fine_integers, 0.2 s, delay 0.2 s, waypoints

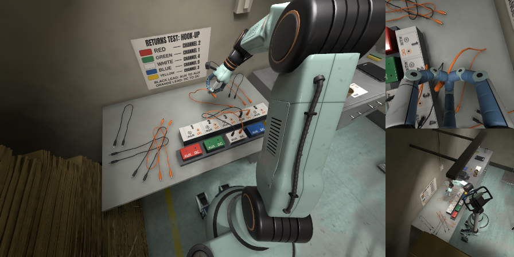R 508 -56 1036, 8 48 -88, 75 -60 -26, 0, tips 0 -11 132, 5 0 133, -5 2 133. Base. Camera 39 189 1503, 51 -17 -85, -31 -95 0
50768,-5633,103646,-24614,-10984,-3773,0,0,-1074,13238,485,33,13312,-491,190,13279,0,0,0

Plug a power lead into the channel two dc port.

44239,-4669,106808,-20845,-13555,-7029,2349,0,911,11512,-2230,-1302,10191,2225,-1236,10260,1,-23,1
